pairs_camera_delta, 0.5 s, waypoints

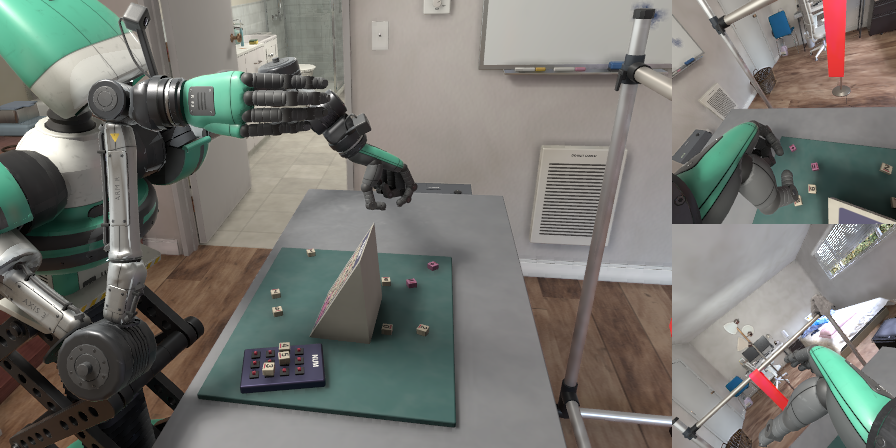R -52 -173 678, 85 -14 52, 53 20 -82, 96, tips 15 -12 123, 21 106 124, 4 106 125, -13 107 122, -28 104 102. L 104 -26 998, 13 97 21, -90 20 -39, 12, tips 18 -27 107, 17 -66 108, 6 -43 74, -10 -40 66, -21 -39 60. Camera 575, -4 -90 -43

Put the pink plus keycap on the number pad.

R: position x=+0 y=+0 z=+0 | L: position x=+89 y=+46 z=+63 rotation rx=+0.1 ry=-4.8 rz=-2.8 grip=-1 thumb thumb_x=+0 thumb_y=-1 thumb_z=+1 index index_x=+0 index_y=+0 index_z=+0 middle middle_x=+0 middle_y=+0 middle_z=-1 ring ring_x=+0 ring_y=+0 ring_z=-1 little little_x=+0 little_y=+0 little_z=+0
